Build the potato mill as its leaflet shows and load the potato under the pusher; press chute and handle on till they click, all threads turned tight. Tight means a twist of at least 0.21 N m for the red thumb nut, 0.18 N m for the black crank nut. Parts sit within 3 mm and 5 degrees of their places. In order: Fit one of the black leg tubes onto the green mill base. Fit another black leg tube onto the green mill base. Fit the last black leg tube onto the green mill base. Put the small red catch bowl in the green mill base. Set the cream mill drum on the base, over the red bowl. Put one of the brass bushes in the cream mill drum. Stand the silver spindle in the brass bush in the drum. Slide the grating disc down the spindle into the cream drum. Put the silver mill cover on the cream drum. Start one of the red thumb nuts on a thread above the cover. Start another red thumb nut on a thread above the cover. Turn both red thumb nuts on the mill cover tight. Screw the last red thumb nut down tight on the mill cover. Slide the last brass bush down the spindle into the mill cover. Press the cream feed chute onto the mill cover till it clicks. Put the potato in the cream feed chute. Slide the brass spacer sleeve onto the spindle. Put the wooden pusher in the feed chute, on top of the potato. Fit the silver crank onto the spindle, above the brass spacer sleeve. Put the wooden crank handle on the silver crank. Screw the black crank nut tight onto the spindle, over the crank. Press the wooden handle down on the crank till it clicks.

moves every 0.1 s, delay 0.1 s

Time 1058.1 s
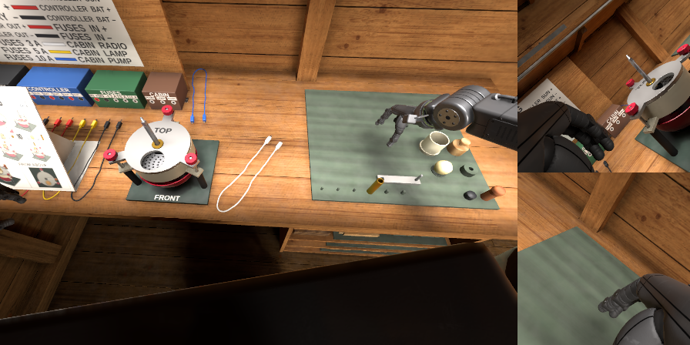C560 R589628352485599496497504600070t512497604i519579607m505581605r492534556l482533550e623556266 L379606285516591539467542416032t513483605i520438605m505439605r492466556l482467550e383554182

R522497501500501499500
R540499503501503497500
R554502505501506496500
R563505506501508494500
R567507506502509493500
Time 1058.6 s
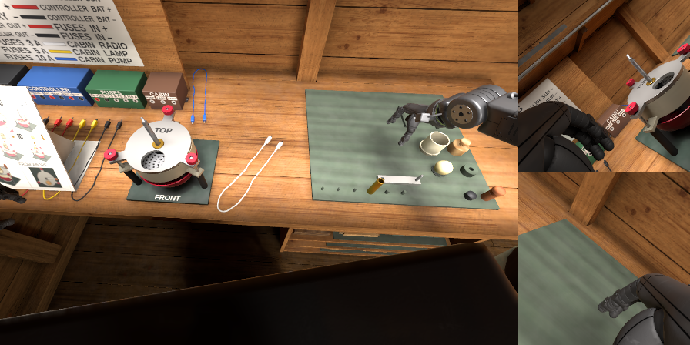C560 R603628353488599497501503600070t512497604i519579607m505581605r492534556l482533550e624555264 L379606285516591539467542416032t513483605i520438605m505439605r492466556l482467550e383554182

R568510506502509492500
R568511506502509492500
R563511506501508493500
R556511505501507494500
R543511504
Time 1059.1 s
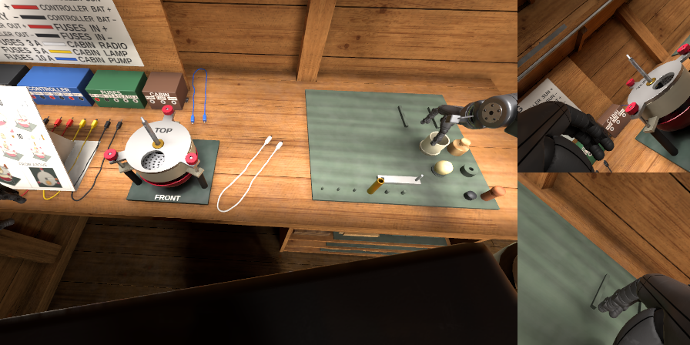C560 R631632356497600499514501599070t512497604i519579607m505581605r492534556l482533550e622557267 L379606285516591539467542416032t513483605i520438605m505439605r492466556l482467550e383554182

R530509503
R517506501
hold
R503501499
hold
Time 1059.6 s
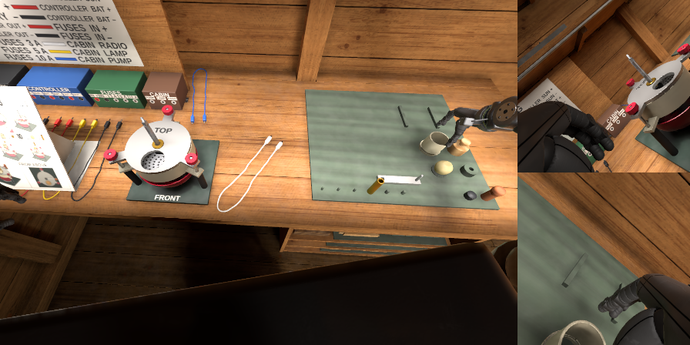C560 R641636357500600500516500599070t512497604i519579607m505581605r492534556l482533550e621559269 L379606285516591539467542416032t513483605i520438605m505439605r492466556l482467550e383554182

hold
hold
R500505499
R501511499500501499500
R501517499
R501519500
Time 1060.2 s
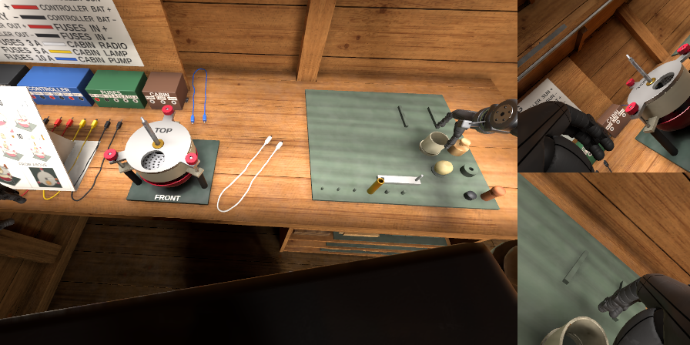C560 R641639357500600500517500599070t512497604i519579607m505581605r492534556l482533550e621560271 L379606285516591539467542416032t513483605i520438605m505439605r492466556l482467550e383554182

R500518500
R500515499
R500509499
hold
R500501499
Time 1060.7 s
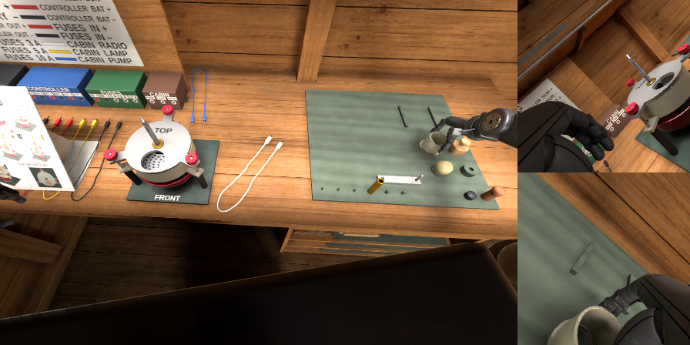C560 R641645357501600500517500598070t512497604i519579607m505581605r492534556l482533550e619563273 L379606285516591539467542416032t513483605i520438605m505439605r492466556l482467550e383554182

Rt500503500i501506498m500497500
Rt500505500i501504498m500495500
Rt500505500i500503498m500495500
Rt500505500i500503498m500495500
Rt500505500i500503498m500495500
Rt500505500i500503498m500495500
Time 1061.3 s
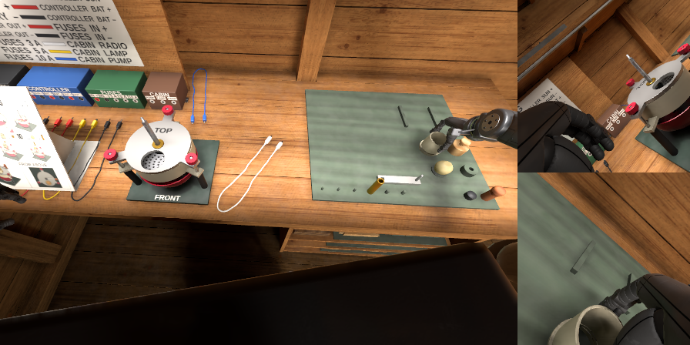C560 R641645357501600500517500598061t513503604i519579607m505575605r492534556l482533550e619563273 L379606285516591539467542416032t513483605i520438605m505439605r492466556l482467550e383554182

Rt500505500i500508498m500495500
Rt500499500m500498500
Rt500506500i500504499m500497500r500500499
Rt500514499i500496501m500494499r500500497l500500498
R500498499t501520498i500492502m500491499l501500498
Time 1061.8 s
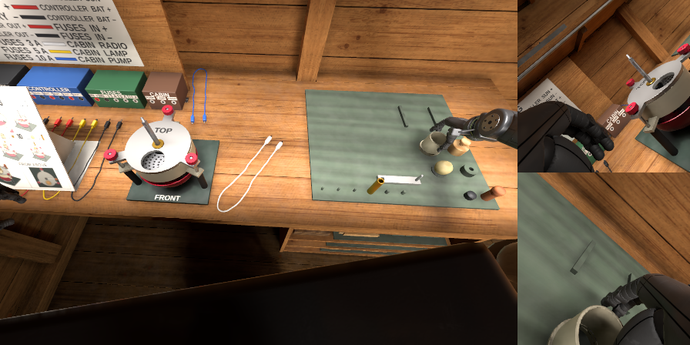C560 R641645357501600500517500598061t513505604i519586605m505572605r492534555l482533550e619563273 L379606285516591539467542416032t513483605i520438605m505439605r492466556l482467550e383554182

R500491499
R500483499i500494501m500487498r499500498l501500498
R500479499m500485497r499500498
R500479499t500516498r500500498l500500498
R500485499i500498500r500500498l500500498
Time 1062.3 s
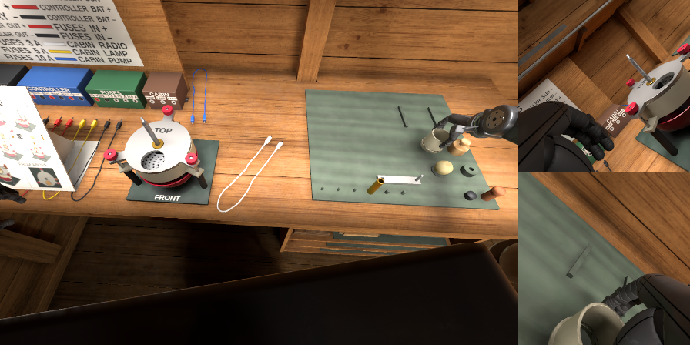C560 R641640357501600500517500598053t514510604i519577607m505574605r491534551l483533547e620561271 L379606285516591539467542416032t513483605i520438605m505439605r492466556l482467550e383554182

hold
Rt499517498i500499500r500500498l500500498
hold
hold
R494491498r500501498l500501499
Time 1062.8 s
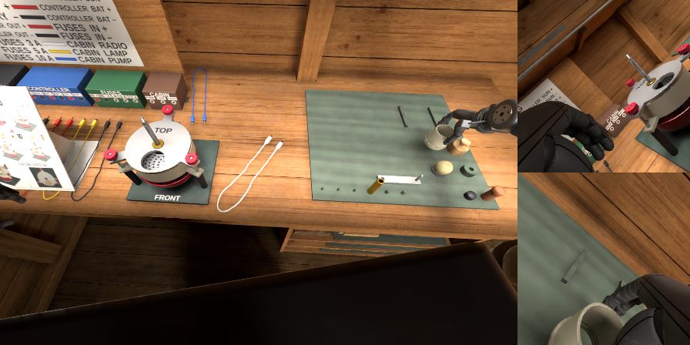C560 R641637357501600500517500598053t513510605i519577607m505574605r492534549l482533544e621560270 L379606285516591539467542416032t513483605i520438605m505439605r492466556l482467550e383554182

R487482497
R472473495500497500500
R457469494500493501500
R445468494500490501500
R438470495500487500500t499516498r499501499l500501499
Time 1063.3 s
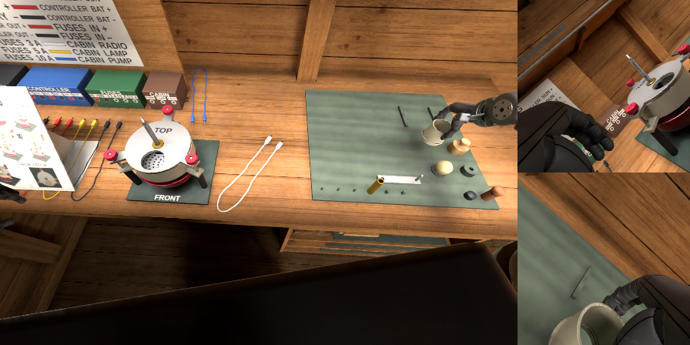C560 R631629356501600500513500599053t513510605i519577607m505574605r492535547l482534543e623557265 L379606285516591539467542416032t513483605i520438605m505439605r492466556l482467550e383554182

R435472496500485500500
R434475497500484500500
R433477499500482501500
R432478500500481501500
R431479500500479501500
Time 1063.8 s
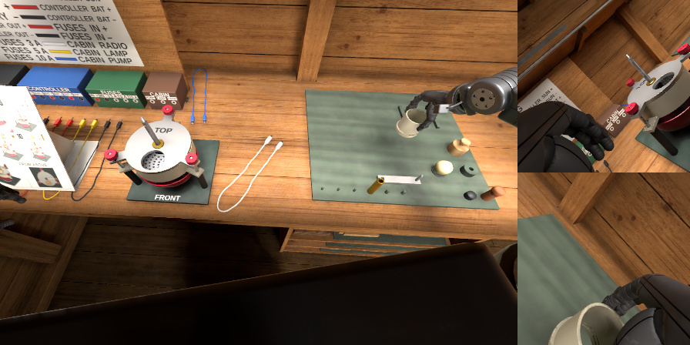C560 R602617355501600501489500599053t513510605i519577607m505574605r491536547l481535542e624554263 L379606285516591539467542416032t513483605i520438605m505439605r492466556l482467550e383554182

R431480500500479501500
R431482499500478501500e493497521 Le499500500
R431482499500477501500e491496526
R432482499500476501500e490495528
R432483498500476501500
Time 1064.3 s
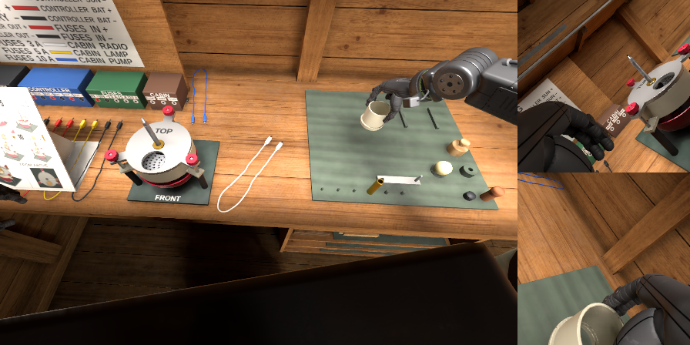C560 R576611356501600501462499592053t513510605i519577607m505574605r491536547l481535542e622555269 L379607285516591539467542416032t513483605i520438605m505439605r492466556l482467550e383555182

R433484497500476500500
R433485495500476500500t498516498r500501500
R434485494500475500500
R435486492500475501500e479496534
R435486490500476501500
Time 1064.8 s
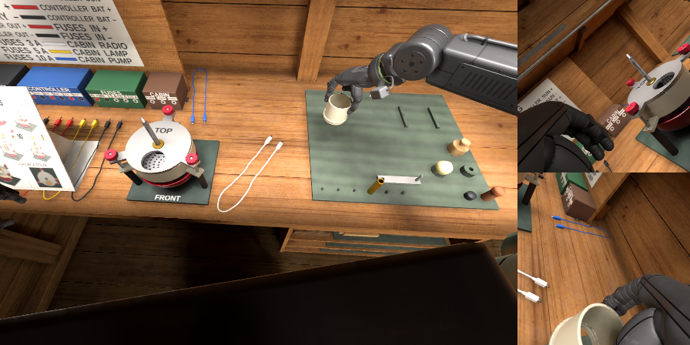C560 R545604354501600501429500571053t512510605i519577607m505574605r491536547l482535542e614553285 L379607285516591539467542416032t513483605i520438605m505439605r492466556l482467550e383554182

R436487489500476501500
R436487487500476501500
R436488486500476501500
R435489483500476501500e464498534
R435490482500476501500e461497533
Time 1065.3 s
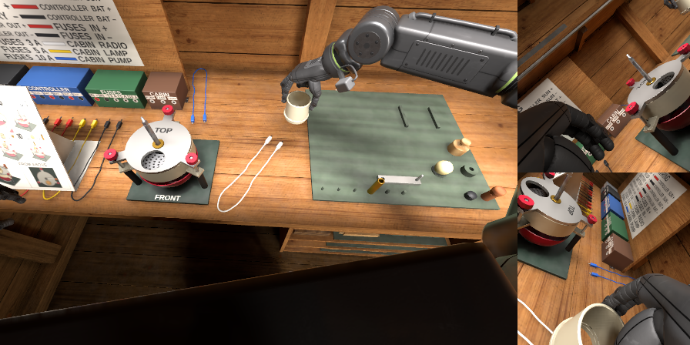C560 R518599349500600501409500542053t512510605i519577607m505574605r491536547l482535542e601552299 L379606285516591539467542416032t513483605i520438605m505439605r492466556l482467550e383554182

R435490480500476501500e458495530
R435491479500477501500t500517498
R435492477501477500500
R435493476501478500500
R435494476501479501500
